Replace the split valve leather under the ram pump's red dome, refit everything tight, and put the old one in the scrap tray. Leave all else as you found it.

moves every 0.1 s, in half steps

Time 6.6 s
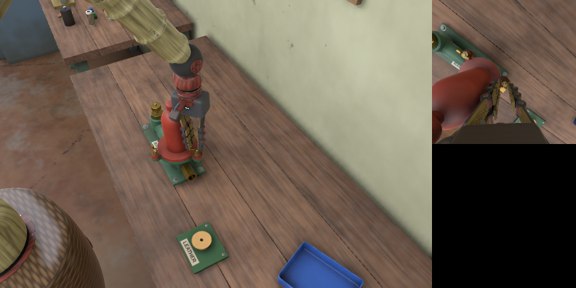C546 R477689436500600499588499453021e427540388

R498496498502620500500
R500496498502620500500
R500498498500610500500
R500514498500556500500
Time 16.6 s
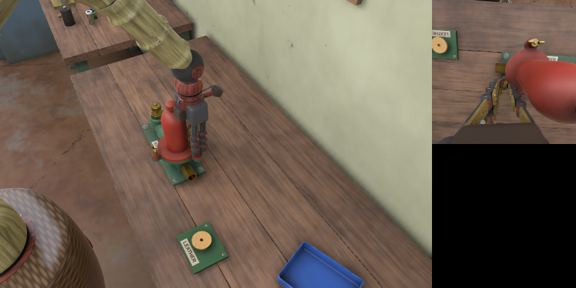C546 R477693436500600500445500583021e428542389

hold
R498480500502516500500
R498468500502538500500
R498470498500572500500
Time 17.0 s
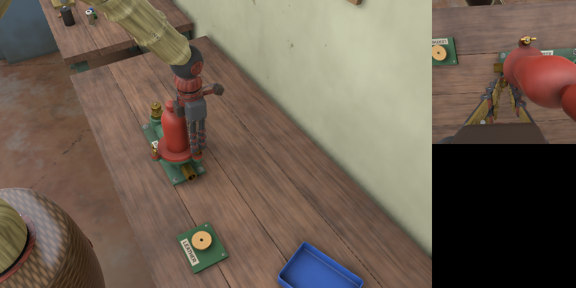C546 R477689436500600501460499591021e427540388

R499486496500602500500
R500496498500616500500
R500498498500620500500
R500498498500620500500
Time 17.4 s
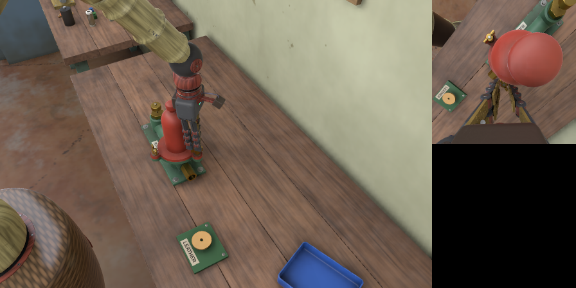C546 R477688436500600500538500592021e426540387

R498498498502620500500
R498496498502620500500
R499496496500620500500
R500496498500620500500
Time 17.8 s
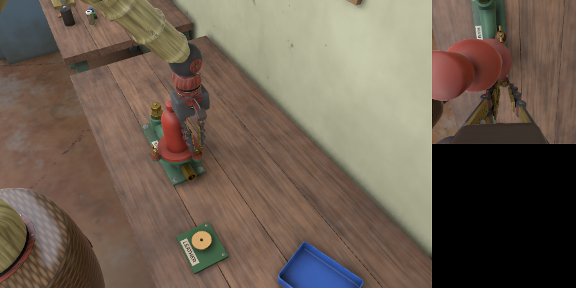C546 R477688436501600500594499534021e426540387

R500498498500618500500
R500498498502618500500
R498498498502620500500
R498496498500620500500
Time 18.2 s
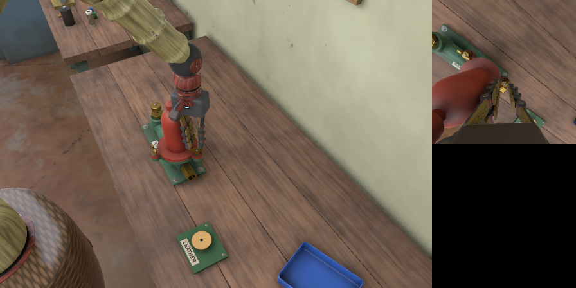C546 R477689436501600500588499453021e426540387

R498496498500620502500
R500496498500620500500
R501500496502610500500
R501512496502556500500
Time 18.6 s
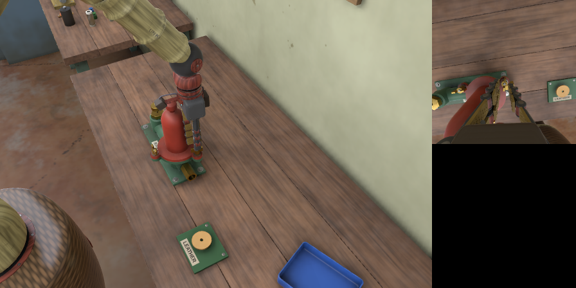C546 R477689436500600500529500404021e426540387

R499526496500494500500
R498522498500434500500
R498508500500400500500
R498498498500384500500
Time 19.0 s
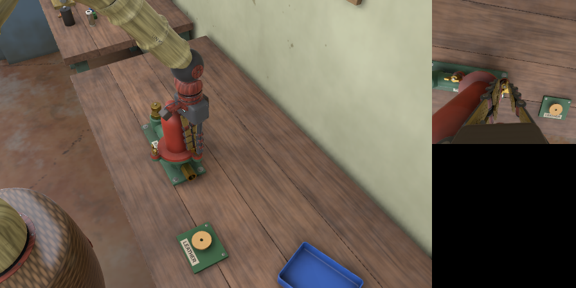C546 R477693436500600500570500429021e428542389

R499496496500380500500
R499496496500380500500
R498496498500380500500
R500496498500380500500
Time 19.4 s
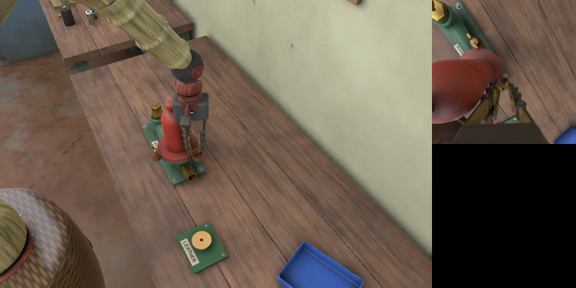C546 R477693435500600500600500505021e428542389

R500496500500380500500
R498496500500380500500
R498496500500380498500
R498496500500380498500
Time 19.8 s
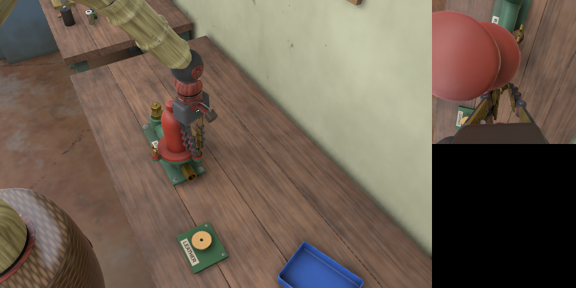C546 R477693435500600500563500577021e428542389

R498496500500380500500
R498496500500380500500
R500496500500380500500
R500496500502380500500
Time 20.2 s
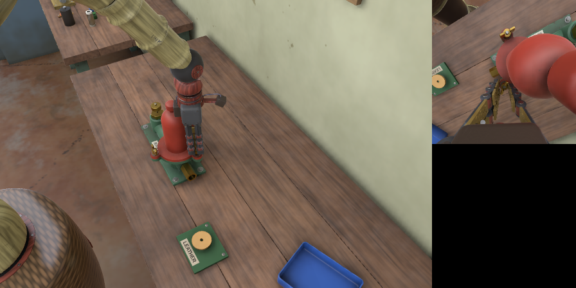C546 R477692435500600500485500599021e428542389

R498494500502390500500
R498480498500444500500
R496468497500506500500
R498470498500566500500
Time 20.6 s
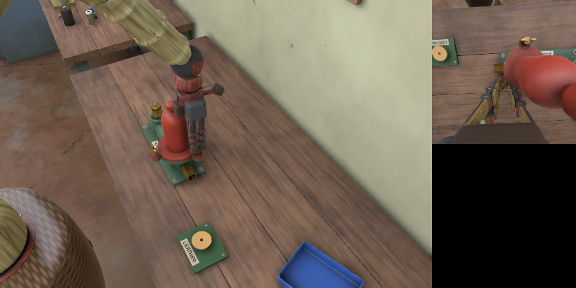C546 R477689436500600500460500591021e427541387

R498486498500600500500
R500496498500616500500
R500498500500618500500
R500498498500620500500
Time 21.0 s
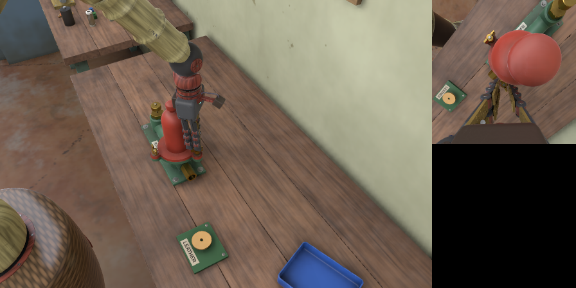C546 R477688436500600500538500593021e426540387

R500498498500620500500
R499496496502620500500
R499496496502620500500
R499496496500620500500
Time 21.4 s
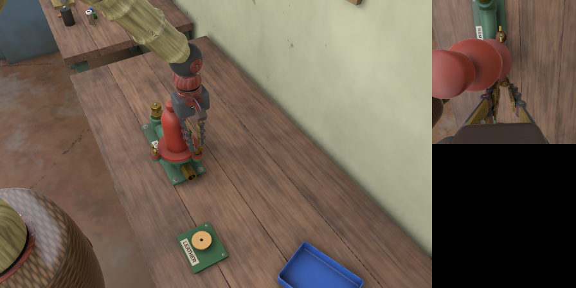C546 R477688435500600500594500534021e426540387

R500498498500620500500
R500498500500620500500
R500498498500620500500
R498496498500618500500
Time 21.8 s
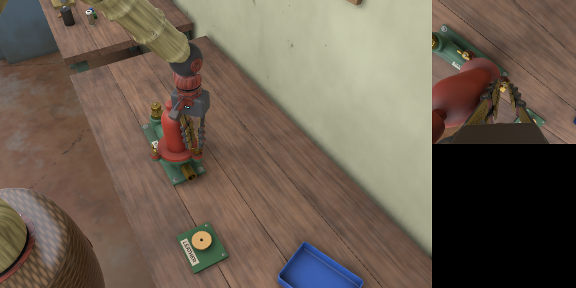C546 R477688436500600500588499453021e426540387

R498496498500618500500
R498496498502620500500
R501500496502610500500
R501514496500558500500
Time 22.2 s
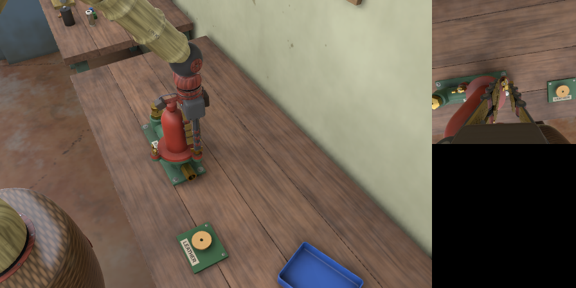C546 R477689436500600500530500405021e426540387

R500526498500494500500
R498522498500434500500
R498506498500400500500
R498496498500384500500
